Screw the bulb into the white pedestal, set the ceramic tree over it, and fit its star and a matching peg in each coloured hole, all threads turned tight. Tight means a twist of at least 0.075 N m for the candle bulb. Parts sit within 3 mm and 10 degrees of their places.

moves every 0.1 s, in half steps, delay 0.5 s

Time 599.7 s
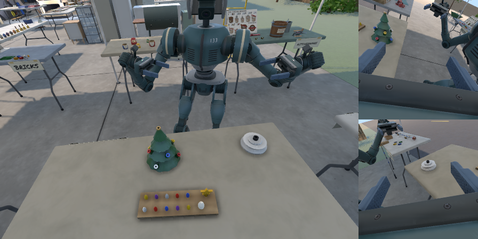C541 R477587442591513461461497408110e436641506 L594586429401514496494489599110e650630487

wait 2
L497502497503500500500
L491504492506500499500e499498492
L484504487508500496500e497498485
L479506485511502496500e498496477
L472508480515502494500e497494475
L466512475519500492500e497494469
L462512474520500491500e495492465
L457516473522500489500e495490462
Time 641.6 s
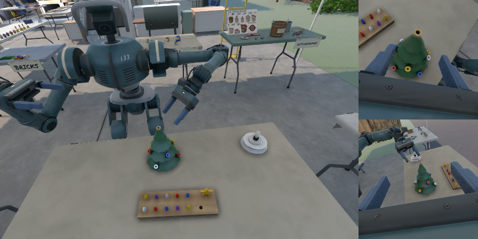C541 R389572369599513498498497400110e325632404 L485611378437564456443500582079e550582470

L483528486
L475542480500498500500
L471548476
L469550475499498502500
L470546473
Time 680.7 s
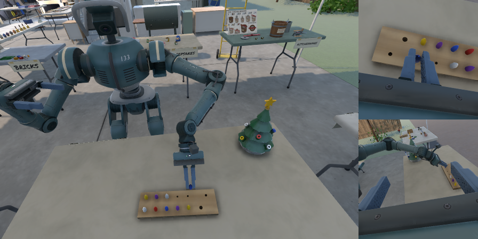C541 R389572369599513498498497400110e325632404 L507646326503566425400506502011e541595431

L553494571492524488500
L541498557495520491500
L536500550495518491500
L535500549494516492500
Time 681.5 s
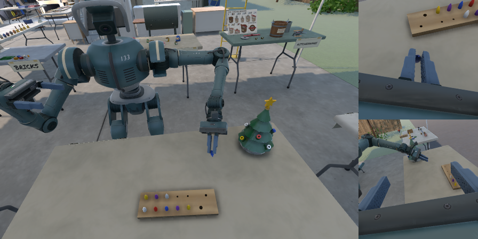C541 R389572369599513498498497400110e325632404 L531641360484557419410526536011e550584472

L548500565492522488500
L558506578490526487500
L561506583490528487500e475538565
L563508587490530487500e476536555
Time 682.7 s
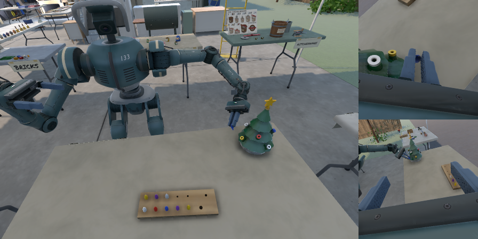C541 R389572369599513498498497400110e325632404 L563645405458550424445552565011e541594501

hold
hold
L517486483
L533476465
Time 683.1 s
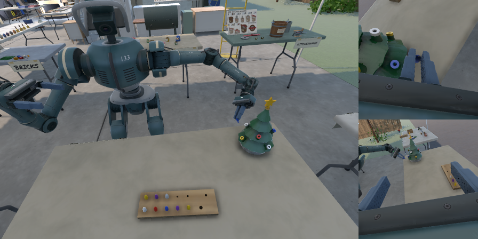C541 R389572369599513498498497400110e325632404 L569646414453549427454557568011e541595501

L534480461503502500500
L525492469
L515498481
hold
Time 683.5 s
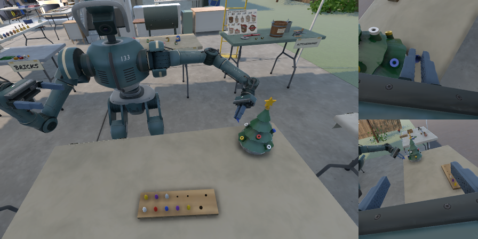C541 R389572369599513498498497400110e325632404 L572644412452549427454557568011e542595499

hold
hold
hold
hold
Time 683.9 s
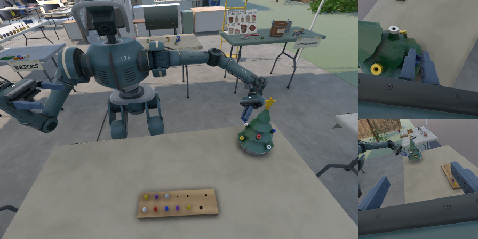C541 R389572369599513498498497400110e325632404 L576642407452550428455556570011e546592490

L500502500
hold
hold
L498500499
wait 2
L501502498
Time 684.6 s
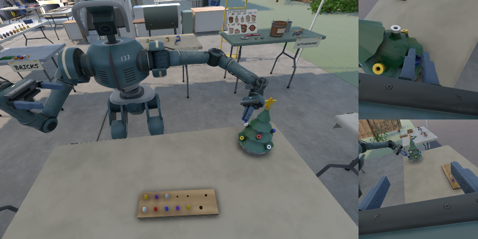C541 R389572369599513498498497400110e325632404 L576643407452550428455556569011e546592489

hold
L502504494
L502506494
L502508494
L502510494
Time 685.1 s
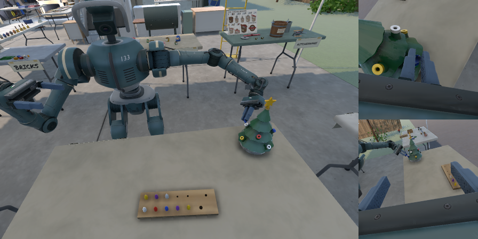C541 R389572369599513498498497400110e325632404 L576643407452550428455556569011e546592489

L502510494
L502508494
L501506496
L503506497
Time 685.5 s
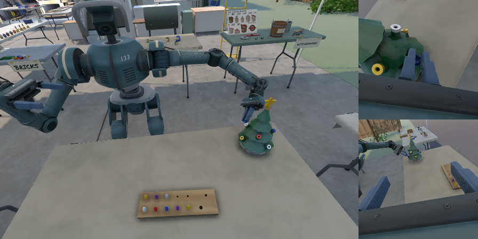C541 R389572369599513498498497400110e325632404 L577644406452550428455556569011e547592488

hold
L501506498500498500500
hold
L500502500500500500500
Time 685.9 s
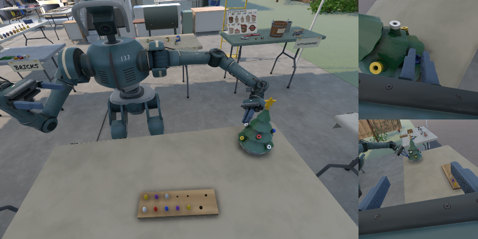C541 R389572369599513498498497400110e325632404 L577646405452550428455556569011e547592486

hold
hold
hold
hold
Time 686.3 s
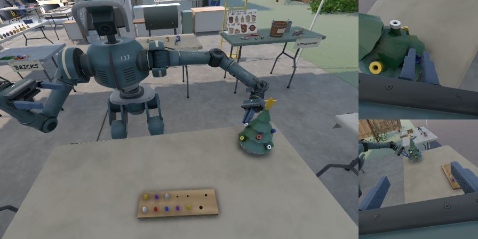C541 R389572369599513498498497400110e325632404 L577646404452550427454556569011e547592486

hold
L498502499500500500510
hold
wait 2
L502492510
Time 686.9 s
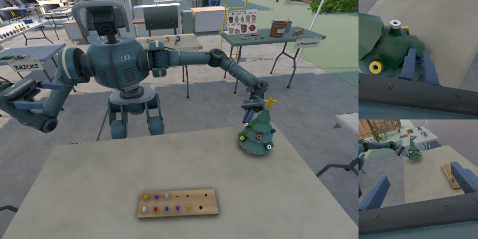C541 R389572369599513498498497400110e325632404 L577646404452550428455556569011e547592485

L507474526
L491462526503494503500
L455460505508486506500
L424464476508478509500
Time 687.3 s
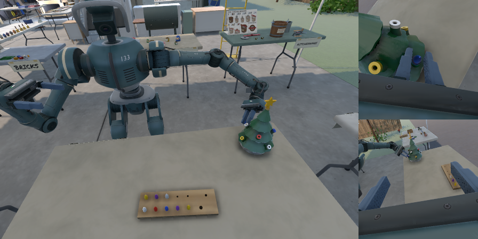C541 R389572369599513498498497400110e325632404 L577646404452550428455556569021e547592486

L413474452508472512500
L414488435510470513500
L415500421511470514500
L420508414510472516500
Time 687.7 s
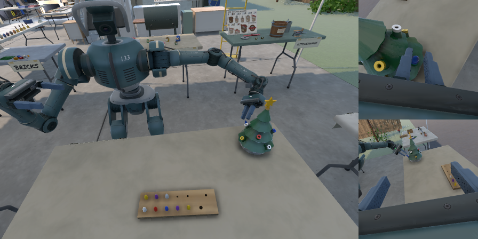C541 R389572369599513498498497400110e325632404 L574640408454550427450554568021e544592495

L426512411509472515500
L433516414510472513500
L438516418510474513500
L445516425508476512500
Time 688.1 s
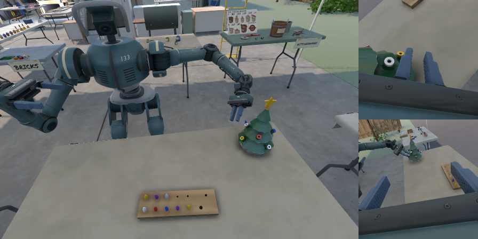C541 R389572369599513498498497400110e325632404 L556636395466552422432544559021e542588501

L455512438507478511500
L462510448505482509500
L467510455504484508500
L470510455505484507500
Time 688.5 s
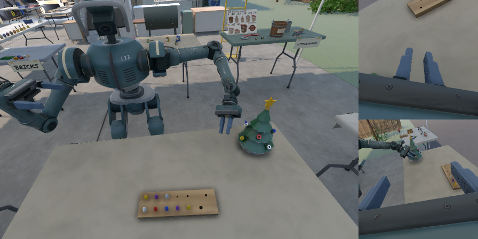C541 R389572369599513498498497400110e325632404 L542639376477555420418533547021e547582489

L466510449506482508500
L463510441507480511500
L458512435507478511500
L451514424507476511500
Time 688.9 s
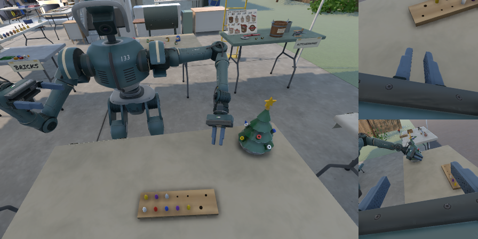C541 R389572369599513498498497400110e325632404 L534641364483557420411526537021e550581477

L443516415508472512500
L440518412510470513500
L437518413511470514500e461540386
L437518413511472514500e452534388
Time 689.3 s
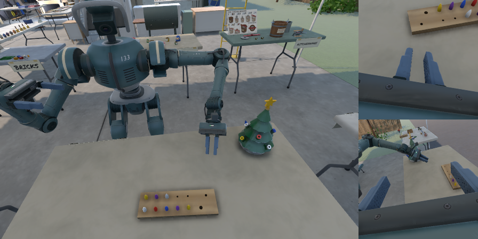C541 R389572369599513498498497400110e325632404 L526643352490560421405518526021e550587464

L437516415510472513500e442532394
L447514429508476509500e444526413
L462512448506484508500e455516438
L482508475503492505500
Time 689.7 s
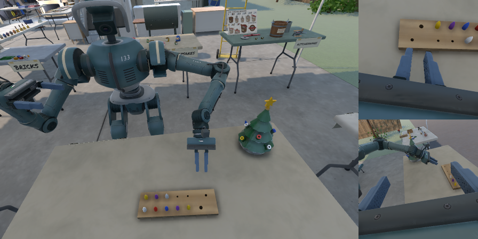C541 R389572369599513498498497400110e325632404 L512647331501566425400507505021e545597441

hold
hold
hold
L500500500
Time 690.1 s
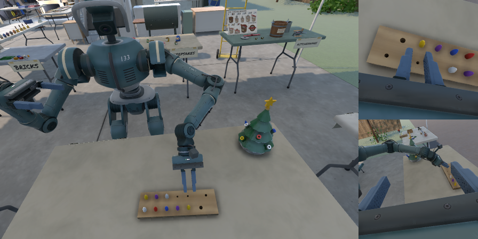C541 R389572369599513498498497400110e325632404 L502650317507570429400500490021e534602422

hold
L500498500
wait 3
L503516487
L504530473498498499500
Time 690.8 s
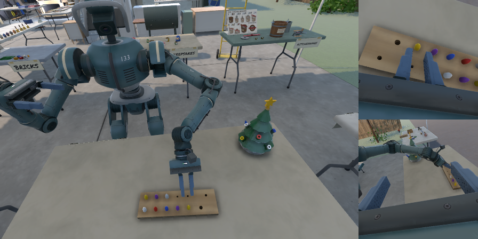C541 R389572369599513498498497400110e325632404 L502650317507570429401500490021e533603421

L502534468
L504526473
L503520477
L501516480
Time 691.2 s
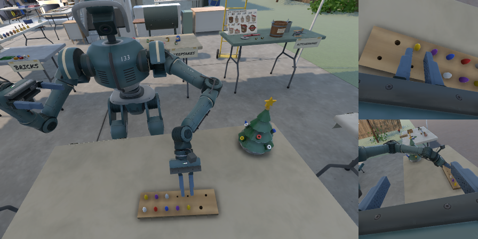C541 R389572369599513498498497400110e325632404 L502651316507570429401500490021e532603420

L500508487
hold
hold
hold
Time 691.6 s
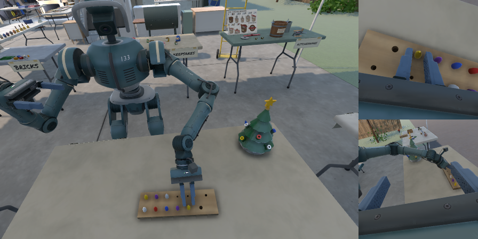C541 R389572369599513498498497400110e325632404 L503657310508569428401500489021e528606416

L502500501500500500479
hold
L500500500
hold
L500490500
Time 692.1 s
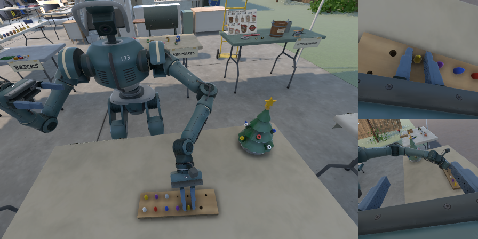C541 R389572369599513498498497400110e325632404 L503658308508569428401500489021e527606415

L500474500
L508458509502502494500
L521448525503502487500
L539456547504504480500
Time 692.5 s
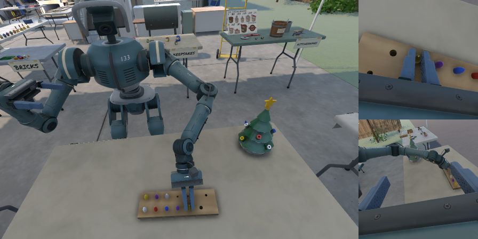C541 R389572369599513498498497400110e325632404 L503658308508569428401500489012e527606415

L557478572505504478500
L569494587505502478500e556474571
L573500591505502478500e552476579
L570500588505504478500e545474578
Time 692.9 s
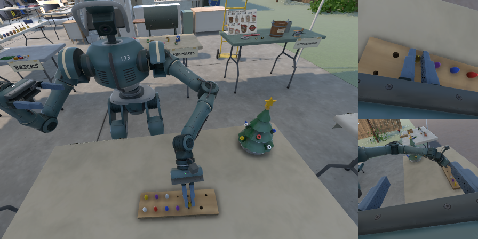C541 R389572369599513498498497400110e325632404 L506649312511570429401506490012e530603417

L572500589506504479500
L570500588506502479500
L572500589505502478500
L570500591505504478500
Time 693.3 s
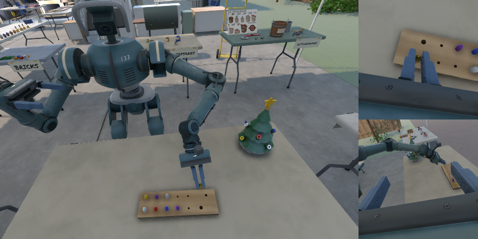C541 R389572369599513498498497400110e325632404 L520647330521570432403523493012e540598431

L570500591505504478500
L572500589505502478500
L570500588505502478500
L564498580505502481500
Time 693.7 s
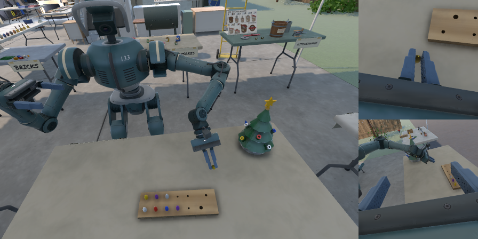C541 R389572369599513498498497400110e325632404 L533647347529569434407536496012e548592449

L551498565504502485500
L533500542503502490500
L515500517
hold
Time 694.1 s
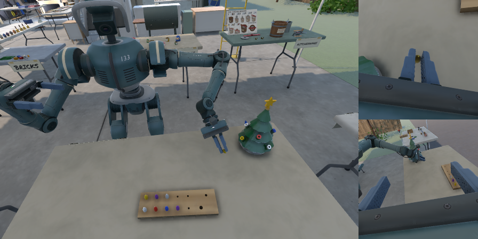C541 R389572369599513498498497400110e325632404 L547647367538566435413550499012e550585468

hold
L523484506
L544470513
L550472515
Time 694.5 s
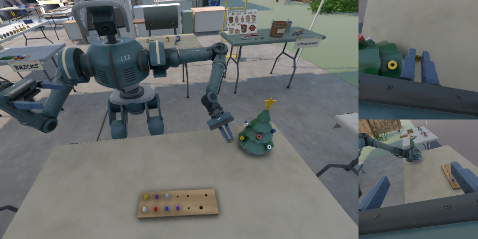C541 R389572369599513498498497400110e325632404 L555647377542564436418557502012e549581477

L541486510
L523498506
L509500502498500499500
L500500500
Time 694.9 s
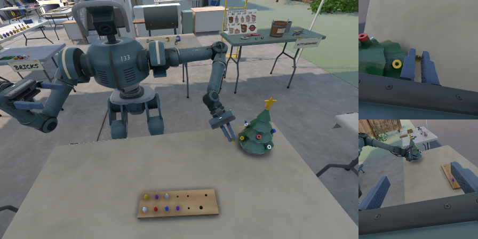C541 R389572369599513498498497400110e325632404 L559644378543564436417556502012e549579480

hold
hold
hold
L500502500502498501500
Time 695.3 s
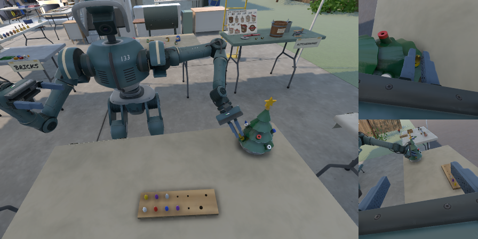C541 R389572369599513498498497400110e325632404 L565642380543564436418557501012e548578483

L502504501500496503500
L503506500
L504508501
L506508502
L506508502
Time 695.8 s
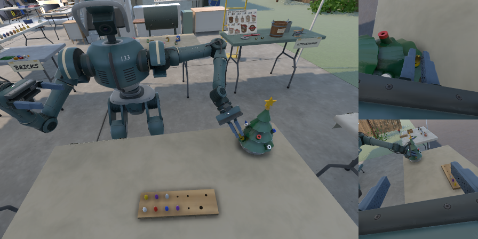C541 R389572369599513498498497400110e325632404 L564642380543564436417556501012e548578483

L506510502
L506510499
L503508500
L503506500
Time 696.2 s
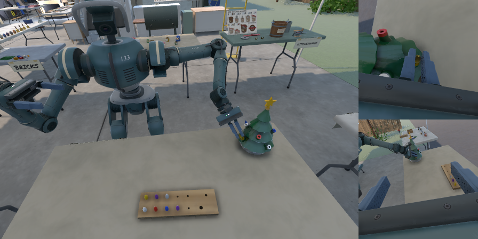C541 R389572369599513498498497400110e325632404 L565643380543564437417556500012e548578482

L503506500
hold
hold
L500502500
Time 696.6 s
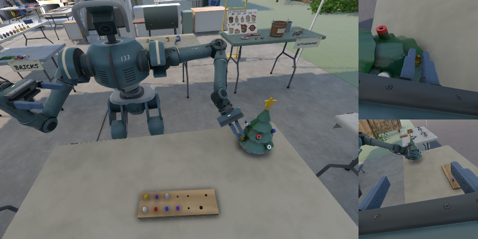C541 R389572369599513498498497400110e325632404 L567645380544564437417556500011e549578482

hold
hold
hold
L500500500
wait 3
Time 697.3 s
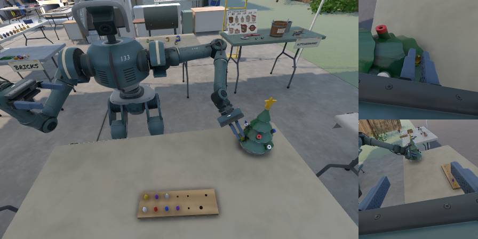C541 R389572369599513498498497400110e325632404 L567645380543564437417556500011e549578482

L500500500500500500510
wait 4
L493490505
L481474513
L456468503500500503500
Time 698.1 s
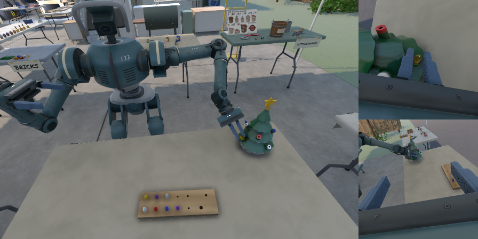C541 R389572369599513498498497400110e325632404 L567645380543564437417556500021e549578482

L430480482500502510500
L409496462500504516500
L403506452499506517500
L399510446499506517500
L401512445499506517500
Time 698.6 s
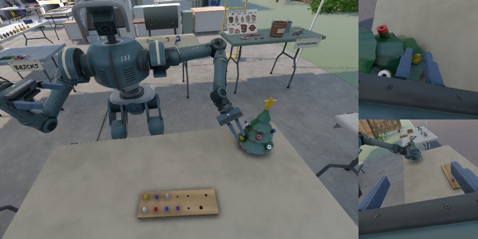C541 R389572369599513498498497400110e325632404 L564642382543564437417556500021e548577484

L401512445498506519500
L401510445498504519500
L399510446498504519500
L401510445498506519500
